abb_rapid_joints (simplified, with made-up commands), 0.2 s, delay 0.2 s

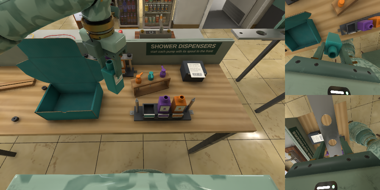R joints 132 61 -103 88 158 -137 -10, 472 -397 1187, 1 0 -100, -100 2 -1, 48. L joints 97 28 -73 108 146 -136 -78, 429 101 1084, 0 1 -100, -49 -87 -1, 46. Torso joints 327. Base. Head 0 55. Camera 143 0 1352, 57 0 -82, 0 -100 0
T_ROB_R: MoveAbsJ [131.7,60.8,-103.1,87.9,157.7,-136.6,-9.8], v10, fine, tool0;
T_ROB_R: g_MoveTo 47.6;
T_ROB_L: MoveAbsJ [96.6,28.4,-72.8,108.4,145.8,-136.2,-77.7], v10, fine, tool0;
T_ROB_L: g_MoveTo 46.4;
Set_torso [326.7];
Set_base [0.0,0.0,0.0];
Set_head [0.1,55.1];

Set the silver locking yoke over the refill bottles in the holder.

T_ROB_R: MoveAbsJ [131.7,60.8,-103.1,88.0,157.6,-136.5,-9.8], v10, fine, tool0;
T_ROB_R: g_MoveTo 37.5;
T_ROB_L: MoveAbsJ [90.9,10.9,-72.3,100.1,138.2,-137.7,-114.6], v400, fine, tool0;
T_ROB_L: g_MoveTo 36.5;
Set_torso [328.0];
